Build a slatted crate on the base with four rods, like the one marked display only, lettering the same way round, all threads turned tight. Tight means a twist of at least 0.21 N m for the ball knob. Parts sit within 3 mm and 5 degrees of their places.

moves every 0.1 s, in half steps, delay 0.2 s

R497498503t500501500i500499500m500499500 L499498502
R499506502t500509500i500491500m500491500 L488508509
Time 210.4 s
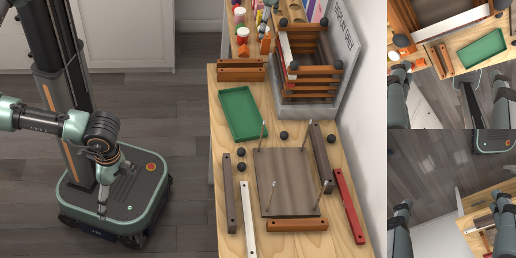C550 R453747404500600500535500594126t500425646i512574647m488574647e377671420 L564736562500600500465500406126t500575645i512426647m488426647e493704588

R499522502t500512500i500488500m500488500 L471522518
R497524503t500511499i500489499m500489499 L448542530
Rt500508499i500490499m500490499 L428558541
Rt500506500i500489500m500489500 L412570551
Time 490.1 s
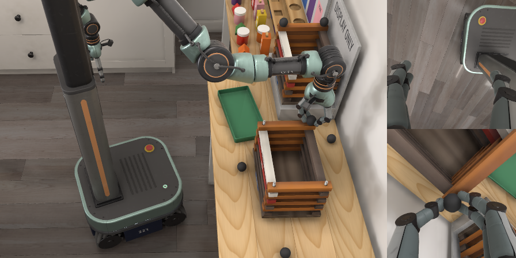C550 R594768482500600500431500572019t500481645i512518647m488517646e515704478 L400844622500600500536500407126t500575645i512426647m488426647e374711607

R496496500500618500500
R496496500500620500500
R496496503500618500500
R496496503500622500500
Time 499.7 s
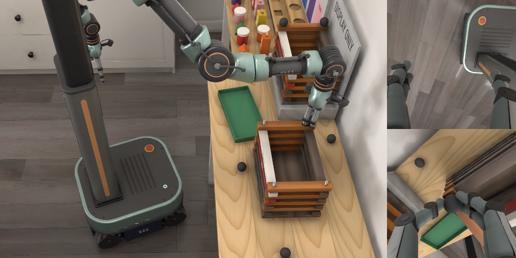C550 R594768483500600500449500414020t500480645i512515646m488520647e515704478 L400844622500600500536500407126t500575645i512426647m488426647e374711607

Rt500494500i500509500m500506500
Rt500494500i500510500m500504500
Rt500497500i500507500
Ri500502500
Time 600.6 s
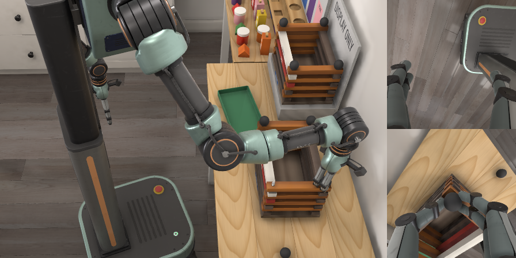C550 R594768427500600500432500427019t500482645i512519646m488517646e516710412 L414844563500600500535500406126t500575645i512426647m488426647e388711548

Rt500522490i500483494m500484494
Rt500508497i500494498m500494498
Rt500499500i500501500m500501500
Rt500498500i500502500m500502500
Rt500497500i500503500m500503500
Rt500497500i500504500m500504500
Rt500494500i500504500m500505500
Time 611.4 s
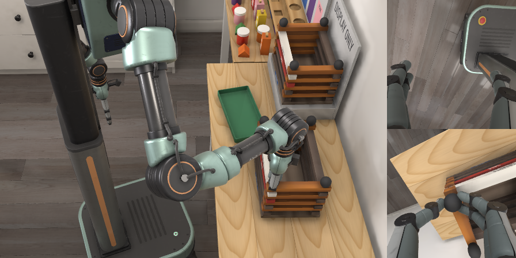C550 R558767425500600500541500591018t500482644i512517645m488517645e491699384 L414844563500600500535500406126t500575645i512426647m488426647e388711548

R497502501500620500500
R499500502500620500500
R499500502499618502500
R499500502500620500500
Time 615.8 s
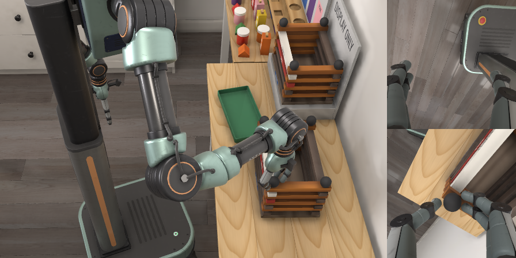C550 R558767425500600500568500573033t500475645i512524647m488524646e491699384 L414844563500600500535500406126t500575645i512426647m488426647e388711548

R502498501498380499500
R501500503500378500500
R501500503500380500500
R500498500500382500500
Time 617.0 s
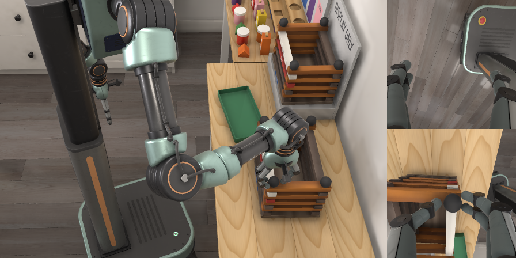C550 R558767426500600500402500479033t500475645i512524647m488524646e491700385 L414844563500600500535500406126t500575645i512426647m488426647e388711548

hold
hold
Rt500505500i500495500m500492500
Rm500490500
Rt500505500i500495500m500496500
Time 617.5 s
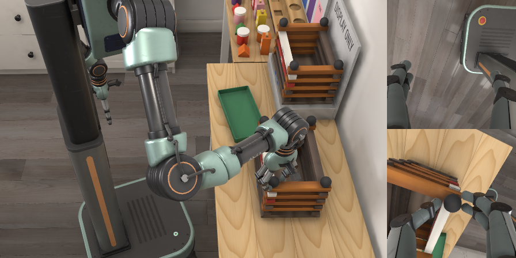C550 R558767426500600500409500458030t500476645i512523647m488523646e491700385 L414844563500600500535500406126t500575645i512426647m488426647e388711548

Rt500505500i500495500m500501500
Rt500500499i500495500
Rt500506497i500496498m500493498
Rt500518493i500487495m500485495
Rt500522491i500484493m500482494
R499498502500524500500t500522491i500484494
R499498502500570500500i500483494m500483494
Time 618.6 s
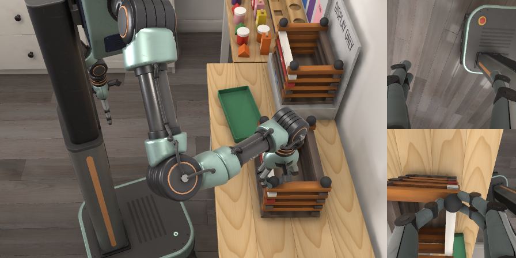C550 R558767425500600500400500499020t500481645i512518646m488518646e491700385 L414844563500600500535500406126t500575645i512426647m488426647e388711548

R499498502500620500500t500524489i500481493
R499498502500622500500i500481492m500480492
R499498502500622500500t500527487i500479491m500478491
R499498502500620500500t500528485i500477490m500477490
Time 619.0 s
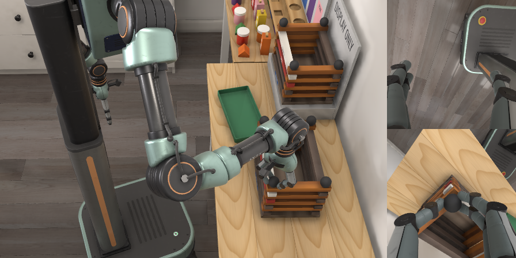C550 R558767425500600500432500573020t500481645i512518646m488518646e491700385 L414844563500600500535500406126t500575645i512426647m488426647e388711548

R499498502500620500500
R499498502498620499500
R499498502498622499500
R499498502500620500500
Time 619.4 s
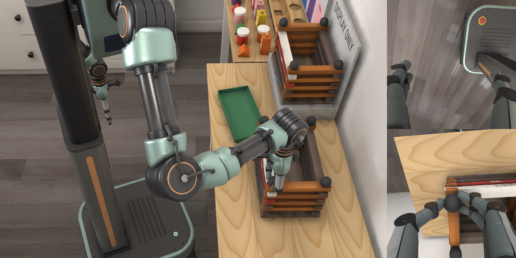C550 R558768425500600500510500599019t500481645i512518646m488518646e491700384 L414844563500600500535500406126t500575645i512426647m488426647e388711548

R499498502500622500500
R501498503500620500500
R501498503500622500500
R500498500500618500500
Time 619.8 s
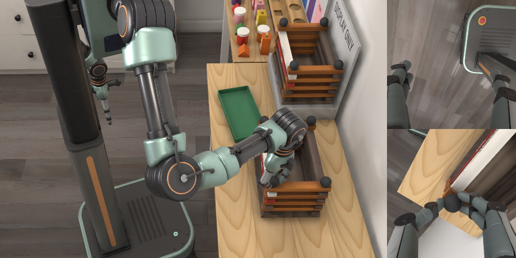C550 R557768426500600500588500548019t500481645i512518646m488518646e490700384 L414844563500600500535500406126t500575645i512426647m488426647e388711548

R500498500499622502500
R500498500499620502500
R500498500500618500500
R500498500500620500500
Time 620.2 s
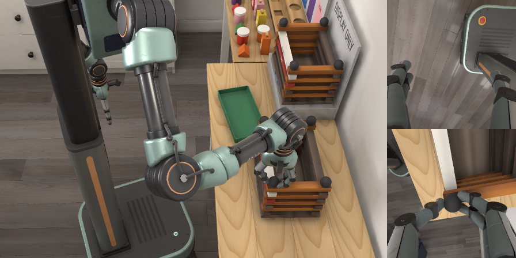C550 R558768426500600500594500466019t500481645i512518646m488518646e490701385 L414844563500600500535500406126t500575645i512426647m488426647e388711548

R500498500500620500500
R500498500499620502500
R500498500499620502500
R500498500500620500500
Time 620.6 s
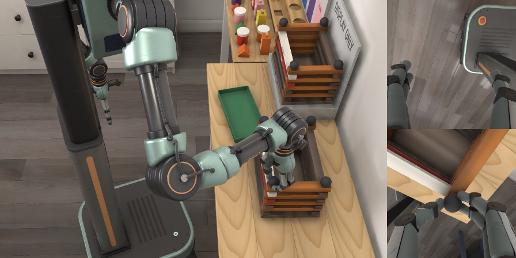C550 R558768426500600500537500407019t500481645i512518646m488518646e490701385 L414844563500600500535500406126t500575645i512426647m488426647e388711548

R498498499500622500500
R498498499500618500500
R498498499500594500500
R497498501500550500500
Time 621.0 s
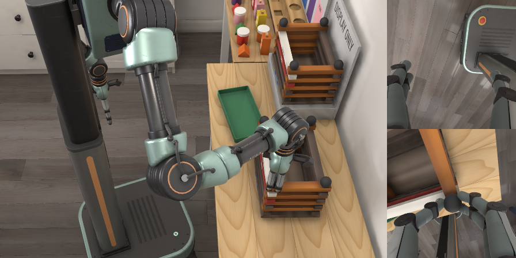C550 R558768426500600500465500406019t500481645i512518646m488518646e491701385 L414844563500600500535500406126t500575645i512426647m488426647e388711548

hold
hold
Rt500521491i500482493m500482493
Rt500507497i500494498m500494498
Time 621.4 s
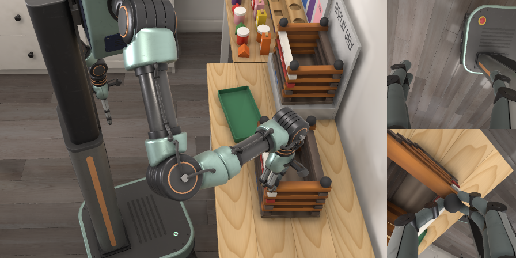C550 R558768426500600500429500430021t500480645i512518646m488518646e491701385 L414844563500600500535500406126t500575645i512426647m488426647e388711548

Rt500499500i500501500m500501500
Rt500498500i500502500m500502500
Rt500498500i500503500m500503500
Rt500497500i500504500m500504500
Ri500503500
Rt500499500i500503500m500503500
R500498500500492500500t500499500
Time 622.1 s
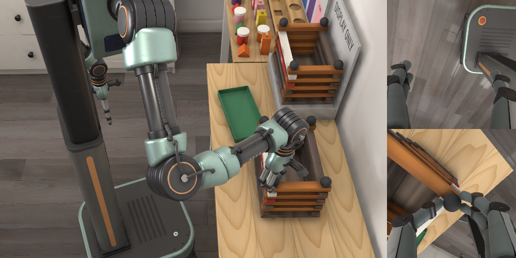C550 R558768426500600500429500430028t500477645i512522646m488522646e491701385 L414844563500600500535500406126t500575645i512426647m488426647e388711548

R500498500500454500500
R499498502500410500500m500501500
R499498502500386500500t500499500
R496498503500382500500
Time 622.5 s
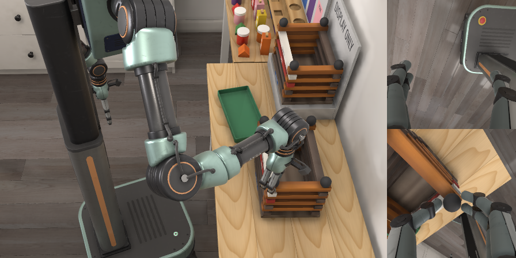C550 R558768426500600500454500411032t500475645i512524646m488524646e491701385 L414844563500600500535500406126t500575645i512426647m488426647e388711548

R497500501501380498500
R497500501500380500500
R498498499500382500500
R499498502500380500500
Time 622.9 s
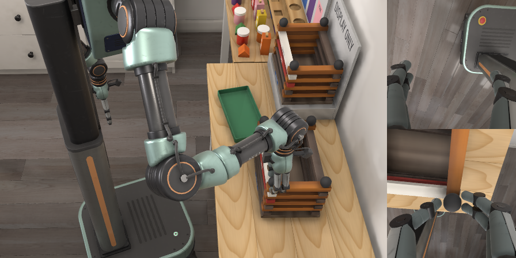C550 R558768426500600500536500407033t500475645i512524646m488524647e490701385 L414844563500600500535500406126t500575645i512426647m488426647e388711548

R497498501500380500500
R498498499500378500500
R498498499500380500500
R500500500500382500500
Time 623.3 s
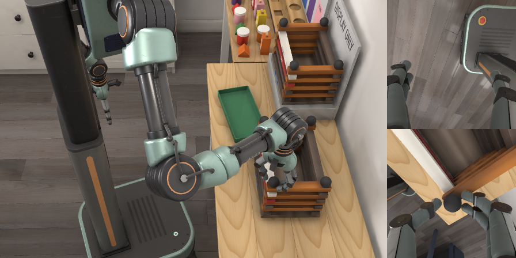C550 R558768426500600500594500466033t500475645i512524646m488524647e490700385 L414844563500600500535500406126t500575645i512426647m488426647e388711548

R500500500500382500500
R501498498500378500500
R500498500500380500500
R500498500500382500500
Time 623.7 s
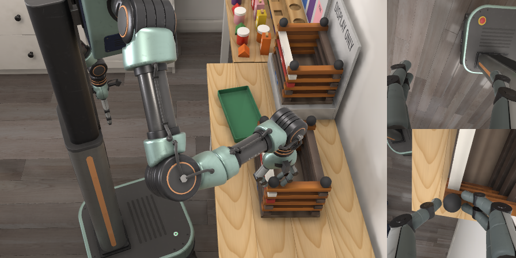C550 R558768426500600500593500538033t500475645i512524646m488524647e490700385 L414844563500600500535500406126t500575645i512426647m488426647e388711548

R500498500500382500500
R500498500500382500500
R500498500500380500500
R502498501500382500500
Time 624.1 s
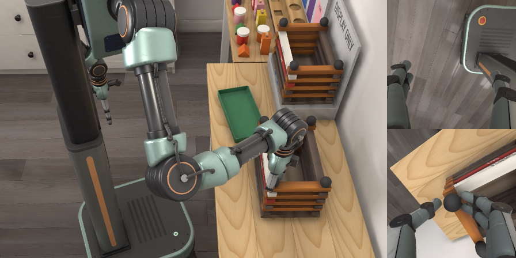C550 R558768425500600500533500594033t500475645i512524646m488524647e490700384 L414844563500600500535500406126t500575645i512426647m488426647e388711548

R502498501500380500500
R501500503500380500500
R501500503500378500500
R501498503500380500500
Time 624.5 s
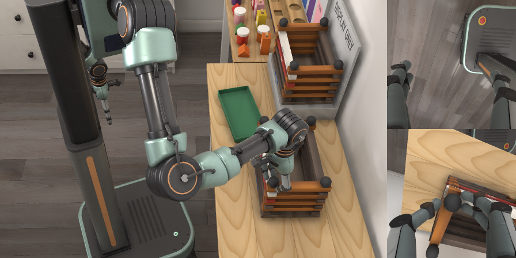C550 R558768425500600500452500588033t500475645i512524646m488524647e491700384 L414844563500600500535500406126t500575645i512426647m488426647e388711548

R499498502500378500500
R499498502500382500500
R499498502500382500500
R499498502500388500500
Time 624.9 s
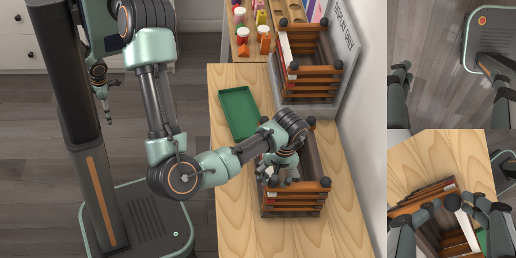C550 R558768426500600500401500511033t500475645i512524646m488524647e491701385 L414844563500600500535500406126t500575645i512426647m488426647e388711548

R499500502500426500500
hold
R499498502
R499498502500500500500
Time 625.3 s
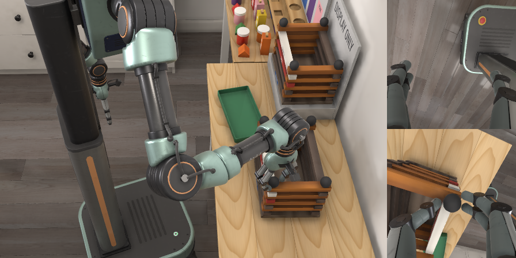C550 R558768426499600500409499459033t500475645i512524646m488524647e491701385 L414844563500600500535500406126t500575645i512426647m488426647e388711548

hold
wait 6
Rt500507500i500495500m500492500
Rt500510500m500490500
Rt500504500i500495500m500495500
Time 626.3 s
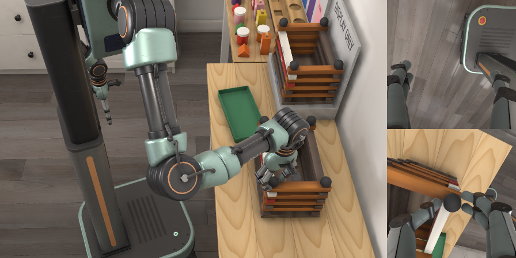C550 R558768426499600500409499459030t500476645i512523646m488523647e491701385 L414844563500600500535500406126t500575645i512426647m488426647e388711548

Rt500499500i500495500m500500499
R499500502i500495500m500500499
Rt500506498i500497499m500494498
Rt500518494i500490496m500486496
Rt500519492i500488495m500485495
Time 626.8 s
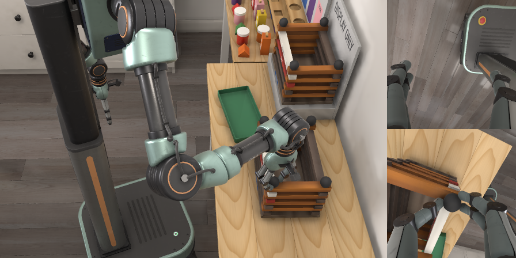C550 R558768426499600500409499459024t500478645i512518647m488520647e491701386 L414844563500600500535500406126t500575645i512426647m488426647e388711548

R502498501501526498500t500520492i500486495m500484495
R500498500499570497500t500520491i500485494m500483494
R500498500498604499500
R500498500500618500500
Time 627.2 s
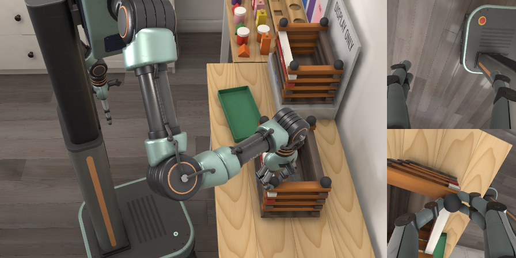C550 R558768426500600500407500464019t500482645i512517646m488518646e491701385 L414844563500600500535500406126t500575645i512426647m488426647e388711548

R500498500500618500500
R498498499500620500500
R497498501500618500500
R497498501498620499500
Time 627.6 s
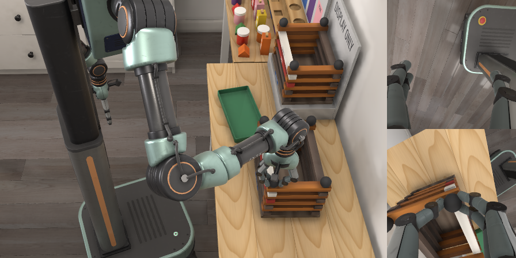C550 R558768426500600500409500541019t500482645i512517646m488518646e491701385 L414844563500600500535500406126t500575645i512426647m488426647e388711548

R499498502498618499500
R499498502500620500500
R499498502501620498500
R499498502500618500500t500523489i500483493m500482493
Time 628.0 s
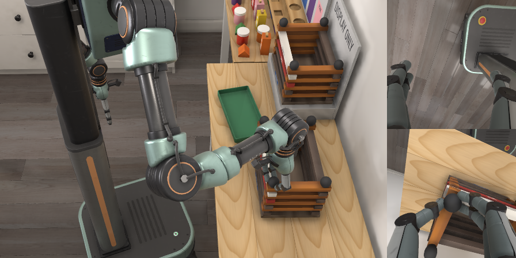C550 R558768425500600500469500595019t500482645i512517646m488518646e491701385 L414844563500600500535500406126t500575645i512426647m488426647e388711548

R499498502500622500500t500522490i500484493
R498498504500618500500t500520491i500485494m500484494
R498498504498620499500t500521491i500484494m500483494
R500498504500622500500t500520491i500485494m500484494
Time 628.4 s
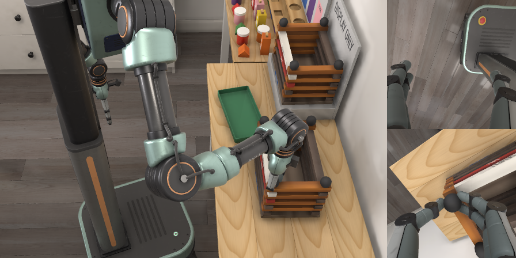C550 R558768425500600500551500586018t500482645i512517646m488517646e490700384 L414844563500600500535500406126t500575645i512426647m488426647e388711548

R501498503500618500500
R501498503500620500500t500521490m500483493
R501498503500618500500t500524488i500482492m500481492
R501498503500618500500t500527486i500480491m500479491
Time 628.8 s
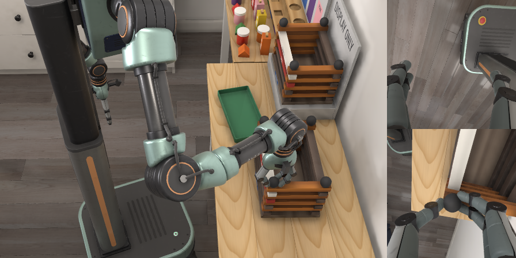C550 R558768426500600500598500518018t500482645i512517646m488517646e490701385 L414844563500600500535500406126t500575645i512426647m488426647e388711548

R501498503500620500500t500528486i500479491m500478491
R501498503500622500500
R501498503500620500500
R502498501500620500500t500526487i500481492m500480492
